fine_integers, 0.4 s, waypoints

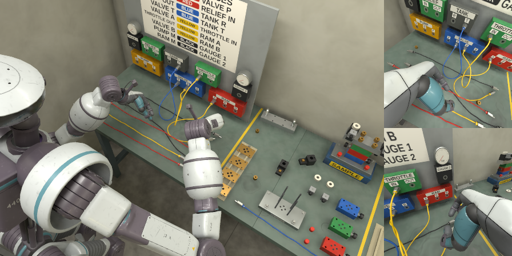R 675 -249 964, 27 50 -82, 82 -57 -8, 16, tips 24 32 133, 26 82 135, 8 54 93. L 572 -7 961, 2 -67 -74, -73 -52 45, 16, tips 21 -32 153, 23 -84 155, 9 -54 93. Base. Camera -68 -651 2067, 50 32 -80, 56 -83 2
67491,-24893,96444,-24204,-12233,-6954,1632,2424,3156,13287,2569,8237,13483,847,5419,9301,57222,-652,96106,22445,-9595,4009,1616,2131,-3228,15290,2280,-8373,15456,894,-5394,9267,0,0,0

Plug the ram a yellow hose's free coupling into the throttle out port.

67365,-25049,96456,-24365,-16170,-5819,1575,2424,3256,13287,2569,8337,13483,850,5423,9330,57346,-4886,96375,20868,-7028,2485,1593,2138,-3270,15298,2283,-8286,15529,892,-5410,9221,4,-38,-1
